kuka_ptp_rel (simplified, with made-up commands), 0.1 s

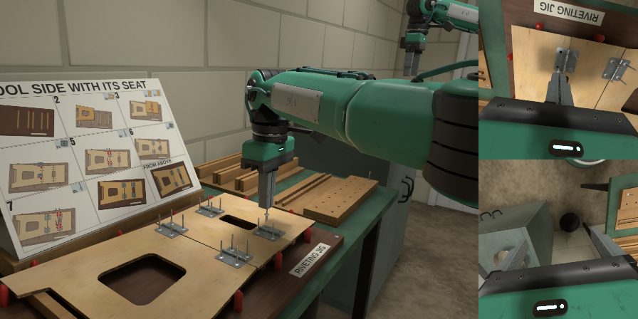R joints 142 64 -119 115 -63 98 -132, 458 -344 320, 0 0 -100, 0 100 0, 110. L joints 73 72 -74 106 85 -91 33, 531 439 82, 0 0 -100, 1 100 0, 1. Torso joints 578. Base. Camera 218 972 338, 56 -78 -27, -81 -59 4

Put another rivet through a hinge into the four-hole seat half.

L: PTP_REL {A1 -0.46, A2 -0.12, A3 -0.17, A4 -0.12, A5 -0.30, A6 0.49, A7 0.02}
L: GRIP(5.0)
